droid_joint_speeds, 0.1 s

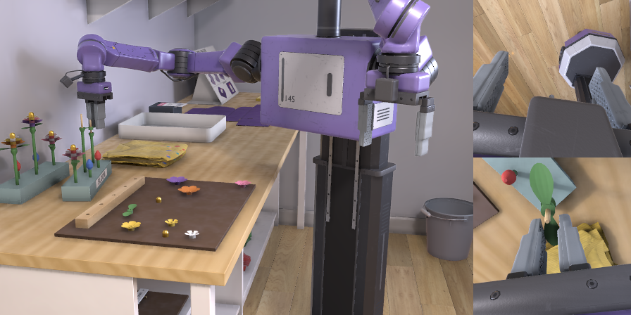R joints 142 97 48 99 42 125 -49, 408 -545 152, 0 0 -100, 15 -99 0, 18. L joints 155 -13 -36 103 49 -78 -20, 455 401 254, 0 0 -100, 0 -100 0, 94. Torso joints 710. Base. Camera 1353 845 484, -72 -64 -26, -67 74 0

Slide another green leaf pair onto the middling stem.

[0.00, 0.00, -0.04, -0.01, 0.03, -0.06, 0.03, 0.82, 0.00, 0.00, 0.00, 0.00, 0.00, 0.00, 0.00, 0.00, 0.000, 0.000, 0.000, 0.00]
